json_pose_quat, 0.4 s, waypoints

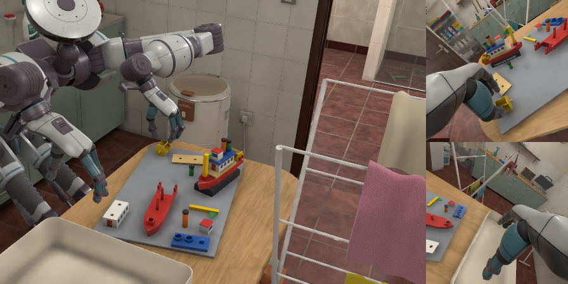R 666 -553 263, 0 0 -100, 100 0 0, 119, tips 21 -14 152, 30 130 154, 6 130 155. L 542 41 85, 0 0 -100, -99 -12 0, 42, tips 21 -27 153, 30 -89 155, 6 -89 154. Camera 1316 -1270 891, -36 80 -48, 90 44 7
{"right": {"position": [0.666, -0.553, 0.263], "rotation": [0.000, 0.707, 0.707, 0.000], "gripper": 0.119, "thumb": [0.021, -0.014, 0.152], "index": [0.030, 0.130, 0.154], "middle": [0.006, 0.130, 0.155]}, "left": {"position": [0.542, 0.041, 0.085], "rotation": [0.001, 0.748, -0.664, -0.002], "gripper": 0.042, "thumb": [0.021, -0.027, 0.153], "index": [0.030, -0.089, 0.155], "middle": [0.006, -0.089, 0.154]}}

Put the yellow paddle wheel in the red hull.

{"right": {"position": [0.665, -0.553, 0.264]}, "left": {"position": [0.540, 0.038, 0.057], "rotation": [-0.002, 0.750, -0.661, 0.004], "middle": [0.006, -0.090, 0.154]}}
